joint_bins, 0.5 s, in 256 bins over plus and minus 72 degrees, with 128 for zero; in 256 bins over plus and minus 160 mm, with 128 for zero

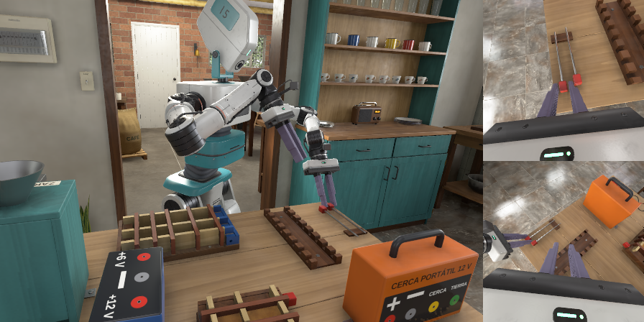R joints 80 50 -54 125 -113 104 63, 493 -214 232, 57 0 -82, 0 -100 0, 26. L joints 77 23 -91 92 -121 54 34, 565 -33 18, 42 -39 -82, -68 -73 0, 27. Torso joints 348. Base. Camera 747 -1049 486, -46 83 -31, 87 49 4

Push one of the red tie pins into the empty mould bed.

128 128 128 128 128 128 128 52 128 128 128 128 127 127 128 0 128 128 128 128
